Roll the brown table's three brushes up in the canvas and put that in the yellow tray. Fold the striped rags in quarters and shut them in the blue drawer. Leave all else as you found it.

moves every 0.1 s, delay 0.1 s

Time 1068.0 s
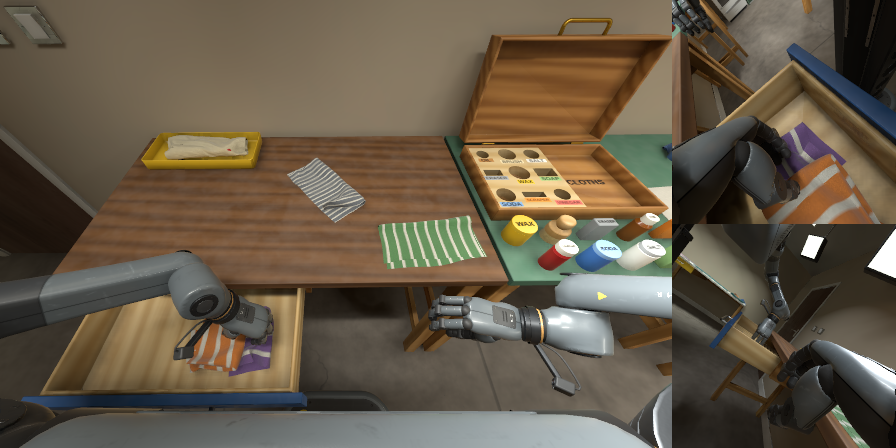C552 R560642291447583517421444525035t517521624i526572624m506572624r485572621e626537254 L448658291463593500407463500032t517478624i526429625m506429625r485428621e376563260 E500552

L509484501500500494500
L509477502500500494500
L509472503500500493500
L507470504500500494500
L505470504500500495500
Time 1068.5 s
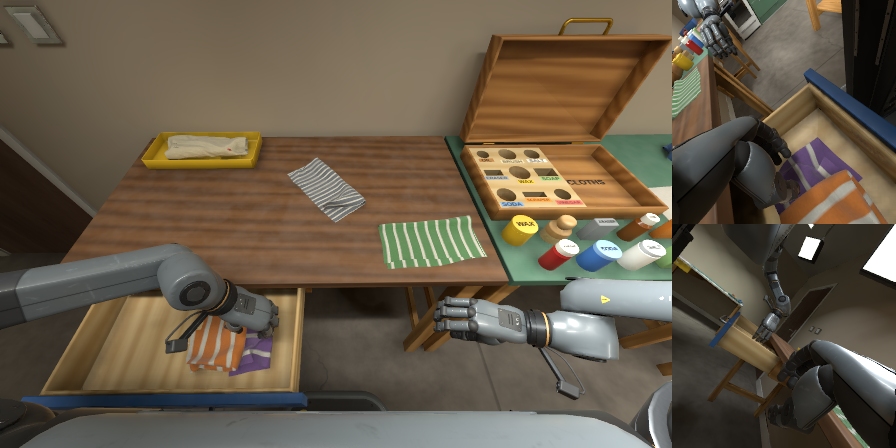C552 R561642291447583517421444526035t517521624i526572624m506572624r485572621e626536255 L454647292474597500403474500032t517478624i526429625m506429625r485428621e374556257 E500552

L505470505500500495500
L505472506500500495500
L507474507500500495500
L510476508500499496500
L513477509500499496500
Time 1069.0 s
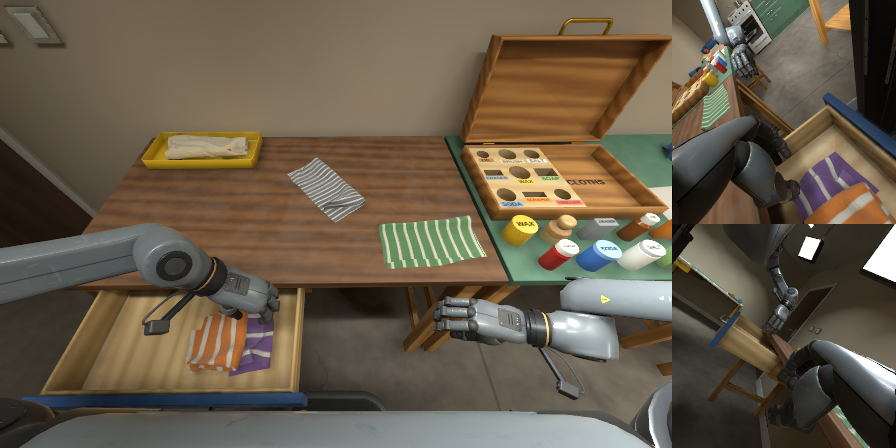C552 R561642291447583517421444526035t517521624i526572624m506572624r485572621e626536255 L457631296483599500401483500032t517478624i526429625m506429625r485428621e374548256 E500552

L516478511500500496500
L518479512500500497500
L519480514500499497500
L520481515500499496500
L519485514
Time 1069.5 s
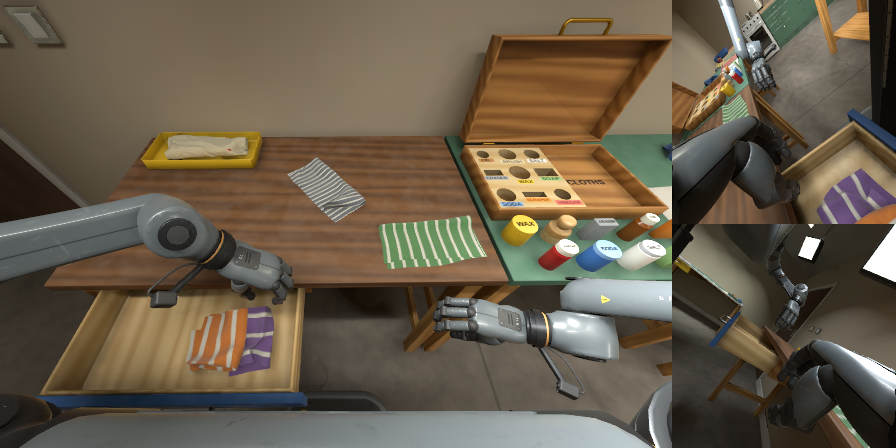C552 R561642291447583517421444526035t517521624i526572624m506572624r485572621e626536254 L467620302490599500401490498032t517478624i526429625m506429625r485428621e376552263 E500552

L515490510500500498500
L509494506
L504497502500500499500
hold
hold
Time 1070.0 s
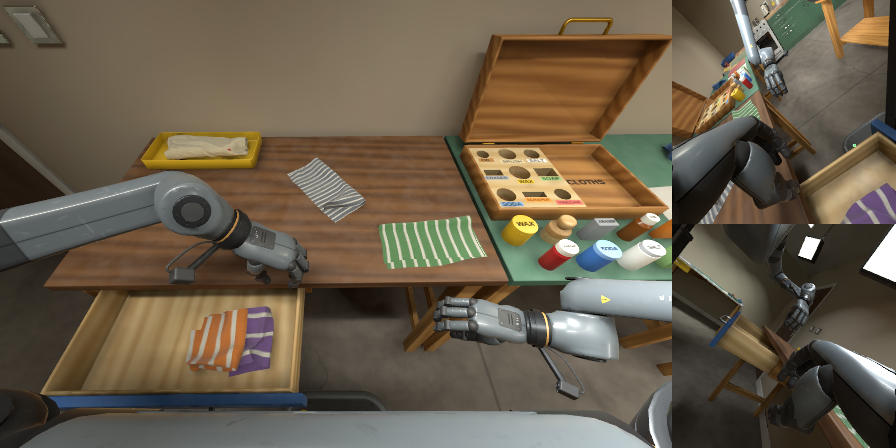C552 R561642291447583517421444526035t517521623i526572624m506572624r485572621e626536254 L473616306493600500400493498032t517478624i526429625m506429625r485428621e377555267 E500552

hold
hold
hold
R499500499 L499500500
hold
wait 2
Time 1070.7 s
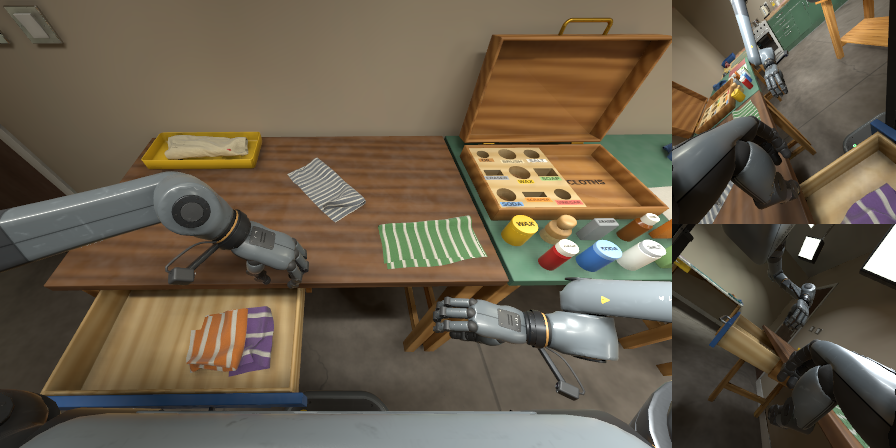C552 R561642291447583517421444526035t517521623i526572624m506572624r485572621e626536255 L473616306493600500400493498032t517478624i526429625m506429625r485428621e377555267 E500552

L510500505t500505500i501495500m500495500r500495500
L521499510500499499500t500510500i501489500m500489500r499490500
L532498515t500515500i501485500m500485500r499487501
L539498517500499499500t500514500i501486500m500486500r499486500
L542498518r499491500
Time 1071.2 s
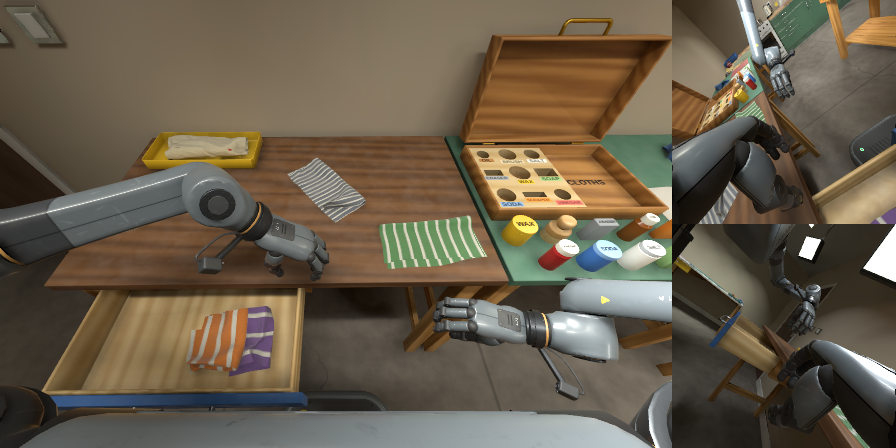C552 R561642291447583517421444526035t517521624i526572624m506572624r485572621e626536254 L485615312494600500400494497061t517492624i527414625m506414625r484415621e385563280 E500552

L541498518500500498500
L541498517
L540498517501499498500
L540499517
L540499516500499499500e534502525
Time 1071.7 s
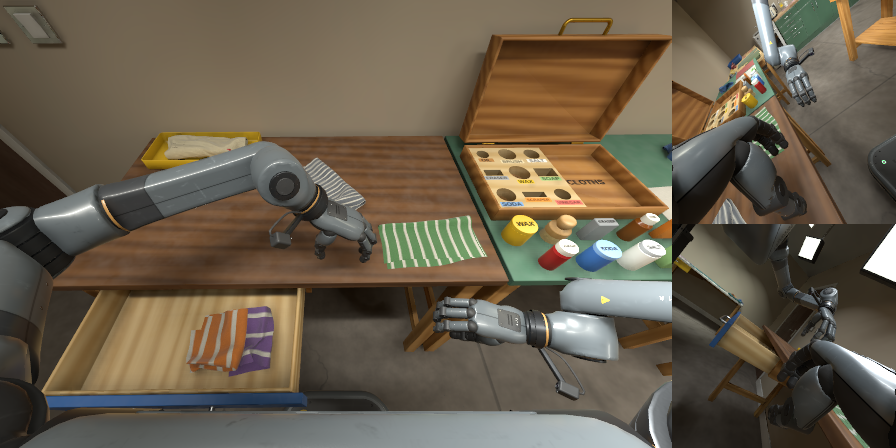C552 R561642291447583517421444526035t517521624i526572624m506572624r485572621e626536254 L508615322496600500400496496070t517496624i527410625m506410625r484410621e403570298 E500552

L541499516500499498500
L540500517501499498500
L540501516
L540502515501499499500
L540505515
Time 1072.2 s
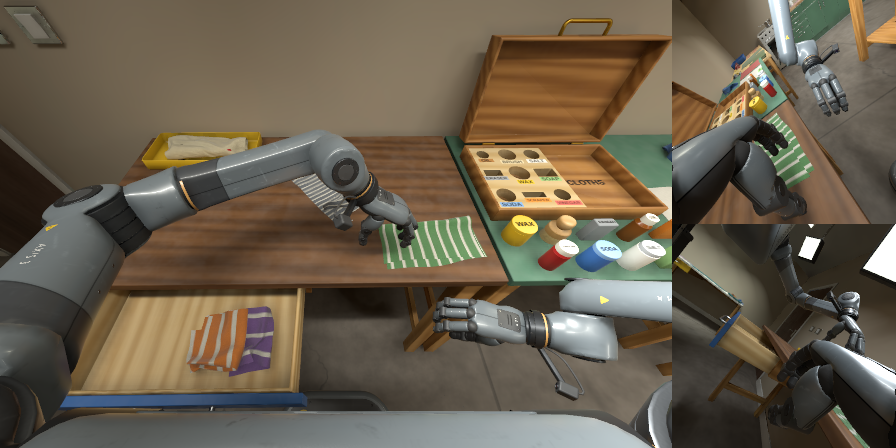C552 R561642291447583517421444526035t517521624i526572624m506572624r485572621e626537255 L533616332497600500400497494070t517496624i527410625m506410625r484410621e424571308 E500552

L539509515500499498500
L539513515
L539515515
L539517515501499499500
L538518514
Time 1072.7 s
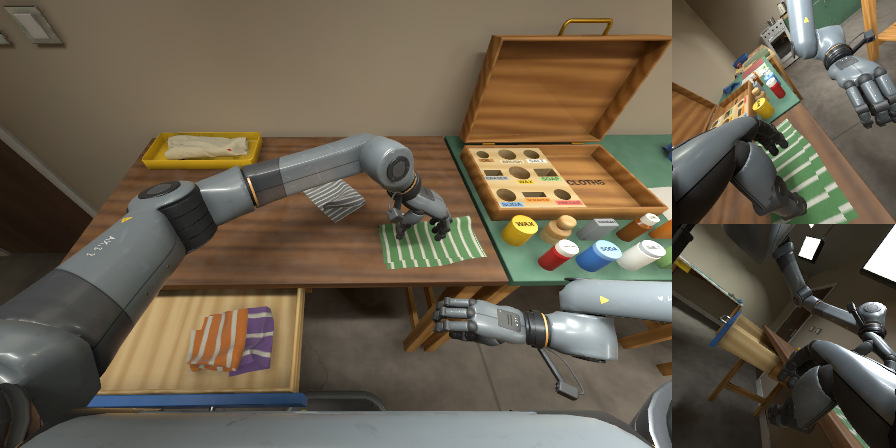C552 R561642291447583517421444526035t517521624i526572624m506572624r485572621e626537255 L552623339499600499400499493070t517496624i527410625m506410625r484410621e447573311 E500552

L530515510
L520510507
L509505505
hold
hold
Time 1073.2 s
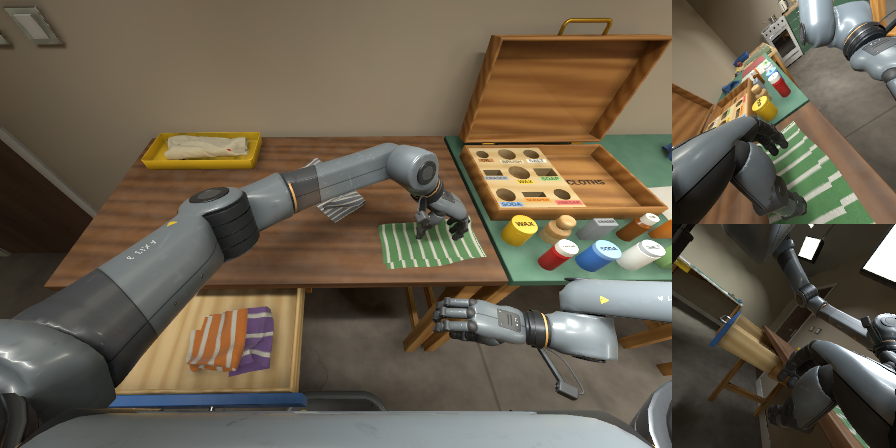C552 R561642291447583517421444526035t517521624i526572624m506572624r485572621e626537255 L562627342499600500400499493070t517496624i527410625m506410625r484410621e459574309 E500552

L499500500
L500501500
L500505500
L499510501
L499514501
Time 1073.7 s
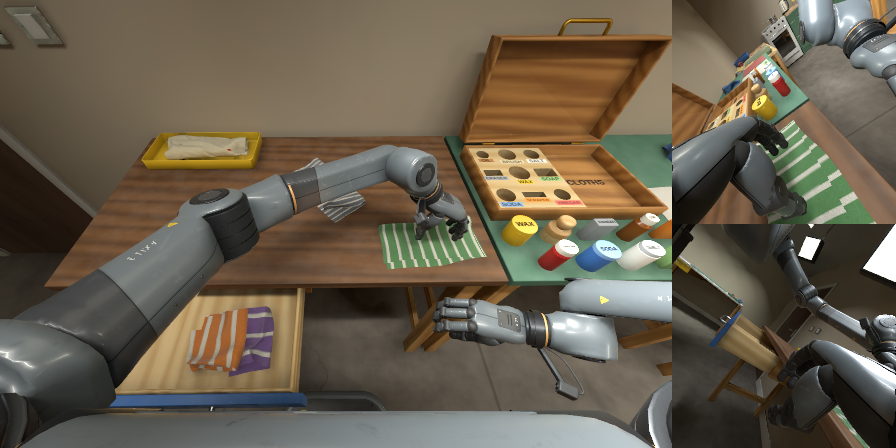C552 R561642291447583517421444526035t517521624i526572624m506572624r485572621e626537255 L562630343499600500400499493070t517496624i527410625m506410625r484410621e459575309 E500552

L499516501
L500515500
L500513500
L500511500
L500509500
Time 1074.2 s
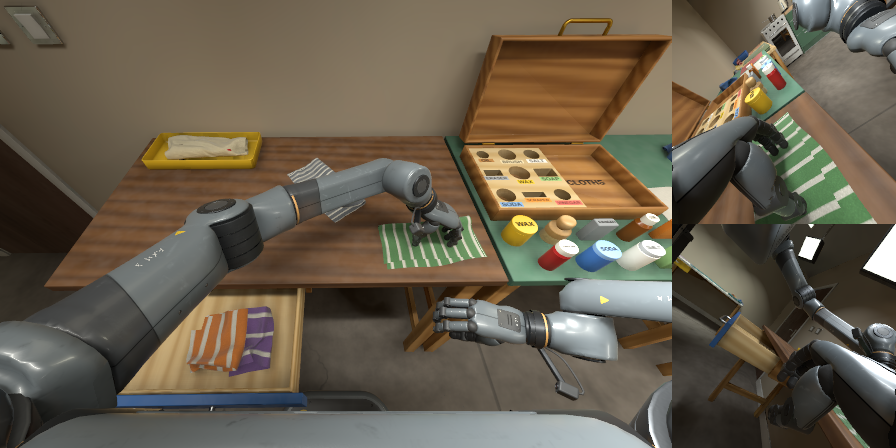C552 R560642291447583517421444526035t517521624i526572624m506572624r485572621e626537255 L562637343500600500400500493070t517496624i527410625m506410625r484410621e460579307 E500552

L499506500
L499505500
hold
hold
L500505500t500499500i500503500m500503500r500503500
L501505500t500496500i500505500m500505500r500505500
